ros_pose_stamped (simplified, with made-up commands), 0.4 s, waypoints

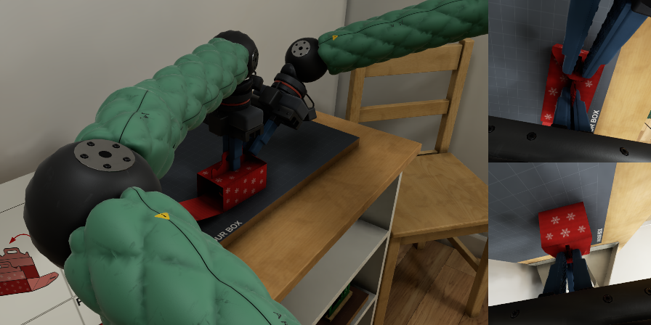R 788 -386 893, 11 75 -65, -99 14 0, 11. L 794 -334 880, -1 0 -100, -99 14 1, 1. Camera 278 368 1410, 49 -70 -52, -81 -58 1
right_pose: {position: {x: 0.7879, y: -0.3857, z: 0.8934}, orientation: {x: -0.594, y: 0.686, z: 0.275, w: 0.318}}
right_gripper: {position: 0.0106}
left_pose: {position: {x: 0.7944, y: -0.3341, z: 0.8804}, orientation: {x: 0.656, y: -0.755, z: -0.002, w: 0.003}}
left_gripper: {position: 0.0015}

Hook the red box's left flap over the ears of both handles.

right_pose: {position: {x: 0.7879, y: -0.3851, z: 0.8939}, orientation: {x: -0.594, y: 0.686, z: 0.275, w: 0.319}}
right_gripper: {position: 0.0107}
left_pose: {position: {x: 0.7943, y: -0.3342, z: 0.8798}, orientation: {x: 0.656, y: -0.755, z: -0.002, w: 0.003}}
left_gripper: {position: 0.0032}
